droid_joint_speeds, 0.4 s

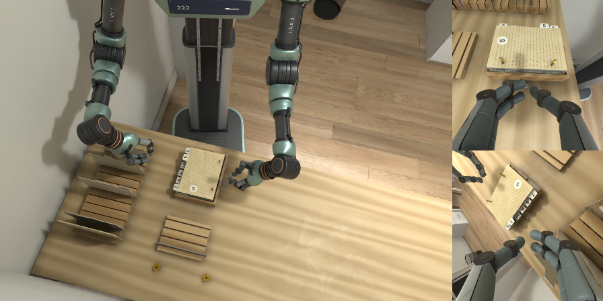R joints 5 16 100 45 -105 71, 424 -208 173, -7 47 -88, 47 -76 -45, 8, tips 0 -13 146, 12 11 146, -12 12 147. L joints 18 -1 65 36 -94 -16, 470 91 87, -17 -60 -79, -96 27 0, 7, tips 0 12 145, 12 -11 147, -12 -12 147. Torso joints 887. Base. Camera 908 -8 1245, -42 5 -90, 2 100 5

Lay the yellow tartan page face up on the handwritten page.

[0.10, 0.05, 0.05, -0.47, -0.27, -0.97, 0.94, 0.000, 0.000, 0.000, 0.000, 0.000, 0.000, 0.000, 0.000, 0.000, 0.00, 0.00, 0.00, 0.00, 0.00, 0.00, 0.95, 0.000, 0.000, 0.000, 0.000, 0.000, 0.000, 0.000, 0.000, 0.000, 0.000, 0.000, 0.000, 0.000]
